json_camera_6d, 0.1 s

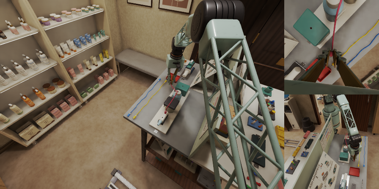R 251 -112 1098, 0 71 71, -100 2 -2, 13. Base. Camera 808, 0 -67 -74
{"arm": {"position": [0.251, -0.112, 1.098], "rotation": [0.032, 0.705, -0.708, -0.999, 0.023, -0.023], "gripper": 0.013}, "base": [0.000, 0.000, 0.000]}

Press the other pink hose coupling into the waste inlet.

{"arm": {"position": [0.242, -0.121, 1.068], "rotation": [0.134, 0.599, -0.789, -0.991, 0.105, -0.088], "gripper": 0.000}, "base": [0.000, 0.000, 0.000]}
